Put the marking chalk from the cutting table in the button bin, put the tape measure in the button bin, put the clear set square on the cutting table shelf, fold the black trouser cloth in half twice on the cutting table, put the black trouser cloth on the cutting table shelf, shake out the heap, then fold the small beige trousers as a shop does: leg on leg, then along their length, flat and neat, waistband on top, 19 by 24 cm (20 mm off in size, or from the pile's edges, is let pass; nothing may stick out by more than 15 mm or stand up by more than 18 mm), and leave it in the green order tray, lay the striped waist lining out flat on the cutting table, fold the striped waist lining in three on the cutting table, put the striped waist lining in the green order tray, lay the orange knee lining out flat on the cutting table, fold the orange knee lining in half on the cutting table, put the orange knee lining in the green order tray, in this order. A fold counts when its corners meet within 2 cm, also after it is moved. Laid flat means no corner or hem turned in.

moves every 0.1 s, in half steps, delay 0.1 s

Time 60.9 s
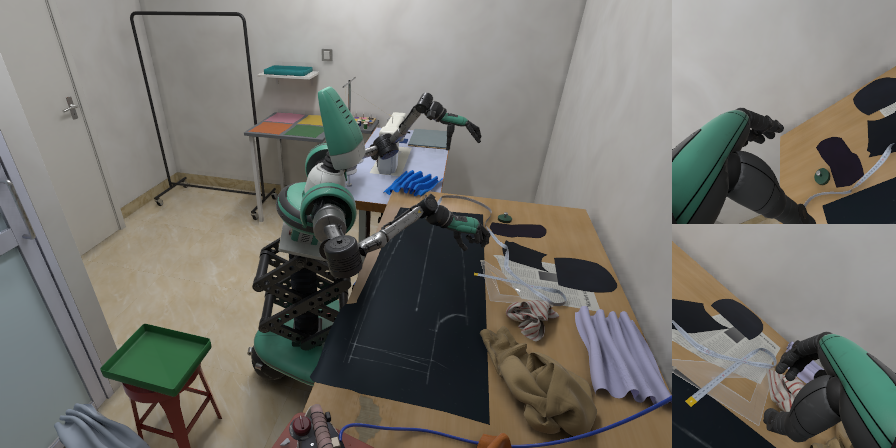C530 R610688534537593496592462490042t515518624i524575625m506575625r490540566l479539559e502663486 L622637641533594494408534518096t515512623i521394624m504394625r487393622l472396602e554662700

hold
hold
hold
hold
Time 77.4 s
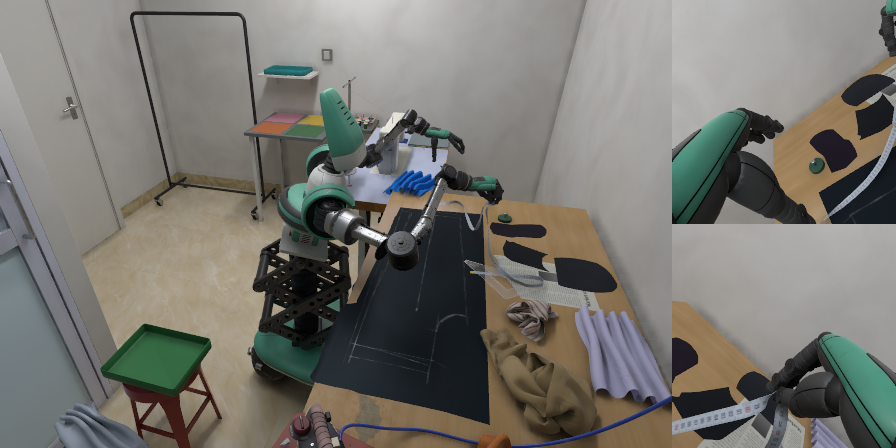C530 R638670578553585502585447504000t514544624i526546624m507551625r490543556l478542551e547677512 L613655656539591486414542530096t515512623i521394624m504394625r487393622l472396602e539680721

R494462501e491478511 L496462500e489466493
R498454500e489468513 L498454498e491458491
R500448500e492464515 L500450498500500500500e491454489
R500446498e492464515 L500446500e493452489
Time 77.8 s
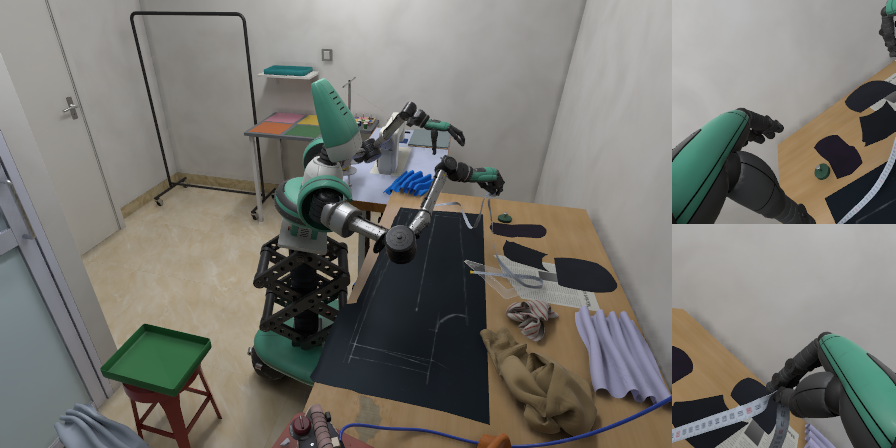C530 R638660578554584502584446504000t514544624i526546624m507551625r490543556l478542551e546672514 L612646656540590486415543530096t515512623i521394624m504394625r487393622l472396602e537673719

R498452500e491464513 L498452500e491454493
R500458500500500498500e489464511 L498458500e489458493
R500460500e489462509 L500460500e487458495
R500458500e489460509 L500458500e489456495
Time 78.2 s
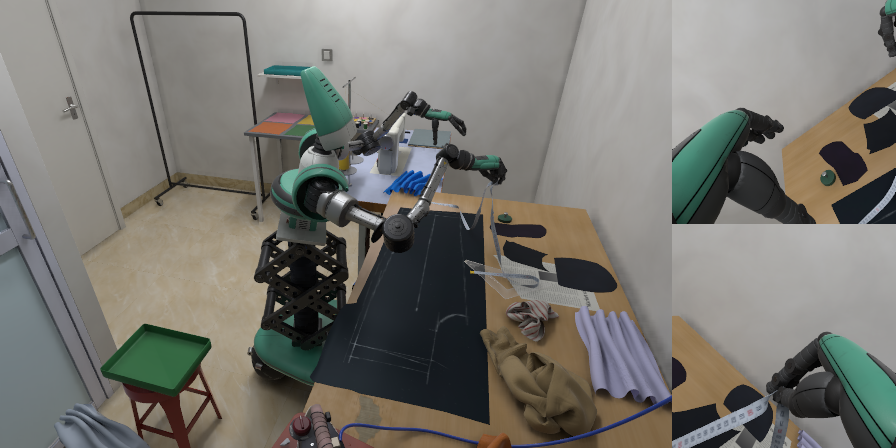C530 R637650578554584502584446504000t514544624i526546624m507551625r490543556l478542551e544664517 L612636656540590486415543530096t515512623i521394624m504394625r487393622l472396602e535663717

R500462500e491462509 L500462500e489460495
R500458500e491464511 L500458500e491460493
R500460500e491462511 L500460500e489458495
R500458500e491460511 L500456500e489456495
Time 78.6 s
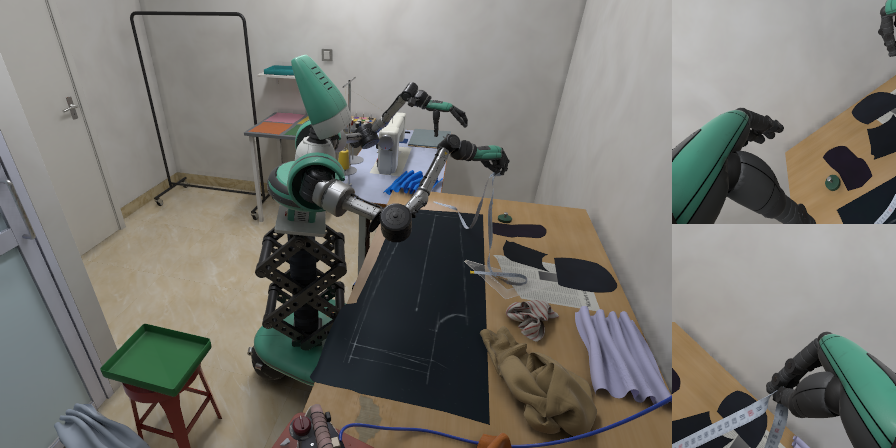C530 R638641578554584502584446504000t514544624i526546624m507551625r490543556l478542551e542655520 L612626656540590486415543530096t515512623i521394624m504394625r487393622l472396602e533654716

R500458500e493460511 L500458500e491456495
R500458500e493460511 L500458500e493458495
R500462500e493462509 L500462500e493460495
R500462500e493462509 L500462500e493462495
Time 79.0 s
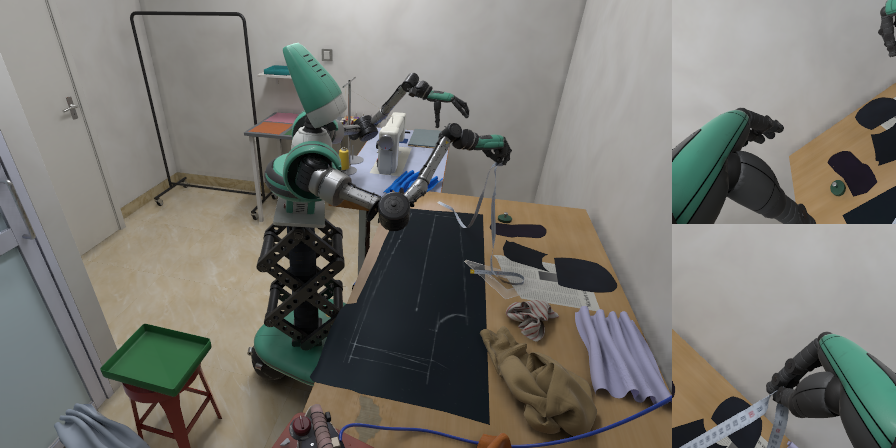C530 R638632578554584502584446504000t514544624i526546624m507551625r490543556l478542551e540647522 L612617656540590486415543530096t515512623i521394624m504394625r487393622l472396602e532644715

R500460500e495462511 L500462500e493460495
R500460498e495462511 L502460500e493460495
R500460498e495462511 L502460500e495458494
R500460500500500502500e495462511 L500460500e495460494
